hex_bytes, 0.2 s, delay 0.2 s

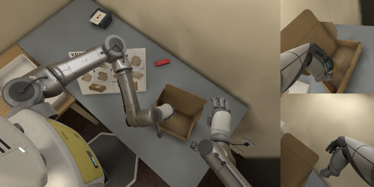R 298 704 190, 16 82 55, 22 -58 79, 69, tips 12 8 134, 25 93 136, 6 94 135, -11 94 131. L 122 899 203, 0 100 0, -83 0 -56, 51, tips 13 -16 134, 25 -82 136, 6 -82 136, -11 -76 131. Base. Camera 1026, -1 93 35, 100 2 0

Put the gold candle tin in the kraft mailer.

80080080080080080055F800800800800800800800800800800800800800800800800800800A71800800800800800800800800800800800800800800800
